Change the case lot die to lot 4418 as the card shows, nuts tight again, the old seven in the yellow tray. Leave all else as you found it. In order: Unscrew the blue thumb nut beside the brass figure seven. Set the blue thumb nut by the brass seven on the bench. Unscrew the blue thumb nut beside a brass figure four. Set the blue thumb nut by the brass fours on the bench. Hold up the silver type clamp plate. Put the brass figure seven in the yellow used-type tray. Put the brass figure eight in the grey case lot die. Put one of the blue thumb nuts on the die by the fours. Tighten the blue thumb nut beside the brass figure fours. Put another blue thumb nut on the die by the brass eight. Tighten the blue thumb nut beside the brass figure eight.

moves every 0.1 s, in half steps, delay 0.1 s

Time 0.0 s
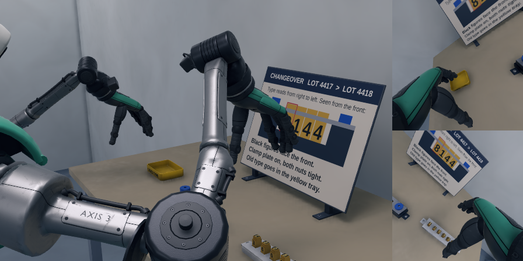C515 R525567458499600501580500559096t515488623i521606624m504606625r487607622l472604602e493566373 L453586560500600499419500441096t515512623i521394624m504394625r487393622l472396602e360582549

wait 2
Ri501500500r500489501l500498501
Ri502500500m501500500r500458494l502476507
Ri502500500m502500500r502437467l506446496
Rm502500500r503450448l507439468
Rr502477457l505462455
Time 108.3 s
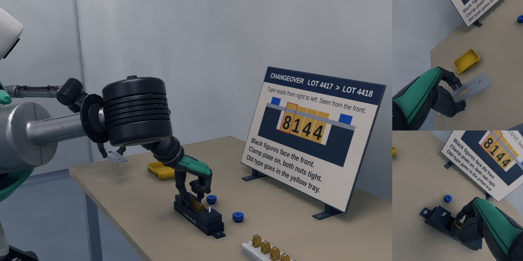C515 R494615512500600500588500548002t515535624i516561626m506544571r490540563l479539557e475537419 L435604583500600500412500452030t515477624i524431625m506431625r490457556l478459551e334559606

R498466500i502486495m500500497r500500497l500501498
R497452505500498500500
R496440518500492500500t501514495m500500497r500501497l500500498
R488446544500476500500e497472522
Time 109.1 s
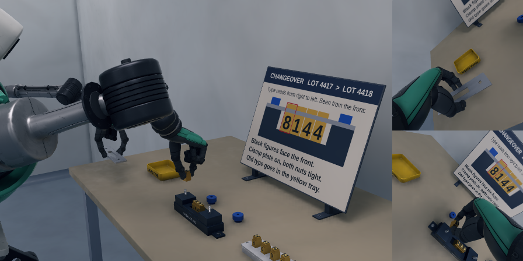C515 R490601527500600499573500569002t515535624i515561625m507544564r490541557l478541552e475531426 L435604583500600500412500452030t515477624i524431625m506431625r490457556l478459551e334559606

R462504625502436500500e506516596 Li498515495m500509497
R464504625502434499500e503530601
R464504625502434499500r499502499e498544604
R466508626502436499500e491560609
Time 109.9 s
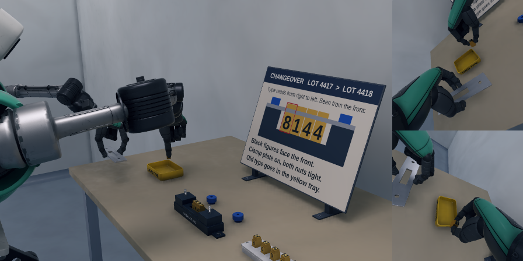C515 R476604576500600499492501600003t515535624i515561625m507545562r490543556l478542551e473546469 L435604583500600500412500452030t514477624i523432625m506431625r490457556l478459551e334559606

R491526539502480499500
R495516521502490499500
hold
hold
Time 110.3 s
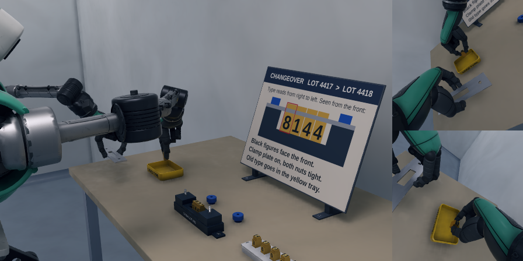C515 R473609586500600499476500597003t515535624i515561625m507545562r490543556l478542551e467554480 L435604583500600500412500452030t514477624i523432625m506431625r490457556l478459551e334559606

hold
R500514500
R498530500
R496542499
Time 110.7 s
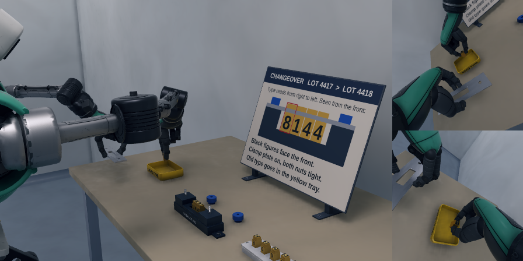C515 R473610586500600500476500597003t515535624i515561625m507545562r490543556l478542551e467554481 L435604583500600500412500452030t514477624i523432625m506431625r490457556l478459551e334559606

R498542500
R500536500
R500526500
hold
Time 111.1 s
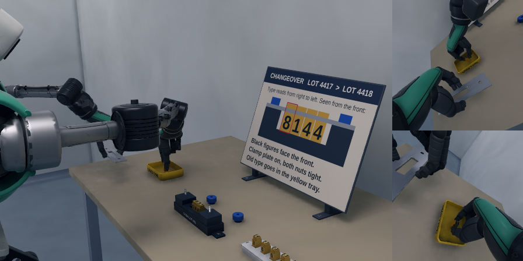C515 R472619586500600500476500597003t515535624i515561625m507545562r490543556l478542551e466559481 L435604583500600500412500452030t514477624i523432625m506431625r490457556l478459551e334559606

hold
hold
Rt501510497i502490497
R500500500500498500500t500504499i500496499
Rt500499500i500501500
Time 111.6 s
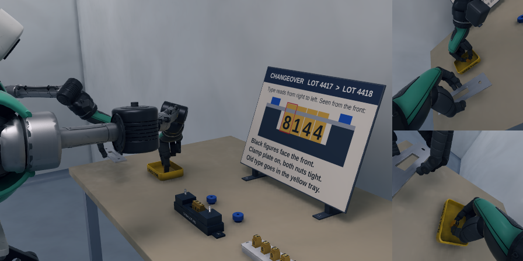C515 R472620586500600500476500597003t515535624i515561625m507545562r490543556l478542551e466560481 L435604583500600500412500452030t514477624i523432625m506431625r490457556l478459551e334559606

Rt500499500i500501500
Rt500498500i500502500
Rt500498500
Rt500495500i499504500m500500502r500499501l500499501
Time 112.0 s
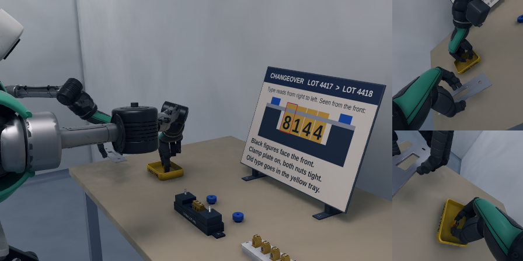C515 R472620586500600500475500597006t515533624i515563626m507545562r490543556l478542551e466560481 L435604583500600500412500452030t514477624i523432625m506431625r490457556l478459551e334559606

Rr500499502l501498505
Ri500502500m500500505r500498506l500499503
Rm500499508r500499504l501498505
Rr500499506l500500503
